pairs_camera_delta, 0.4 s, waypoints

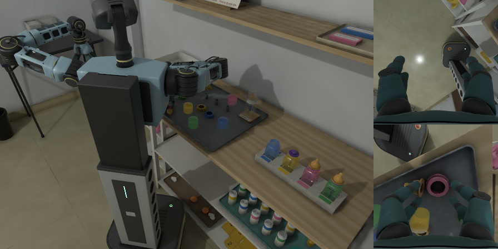R -112 -125 1504, 0 78 62, -31 -59 74, 56, tips 18 -36 131, 19 36 131, -19 36 131, -19 -36 131. L -527 -305 1349, 0 78 62, 99 11 -13, 112, tips 19 66 131, 19 -66 131, -19 -66 131, -19 66 131. Base. Camera 893, 0 -78 -62

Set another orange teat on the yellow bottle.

R: position x=-1 y=+11 z=+14 grip=+1 thumb thumb_x=+0 thumb_y=+0 thumb_z=+0 index index_x=+0 index_y=+1 index_z=+0 middle middle_x=+0 middle_y=+0 middle_z=+0 ring ring_x=+0 ring_y=+0 ring_z=+0 | L: position x=+0 y=+0 z=+0 rotation rx=+0.1 ry=+0.0 rz=+0.0 | base forward=+0 left=+0 turn_left=+0.0
